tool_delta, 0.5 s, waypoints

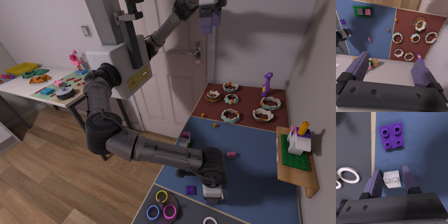R 65 583 259, 0 100 0, 8 0 100, 45. L 136 134 638, 0 100 0, 48 0 88, 94. Base. Camera 601, -9 62 78, 99 15 0

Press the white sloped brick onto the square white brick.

R500499501500500500455 L500500500
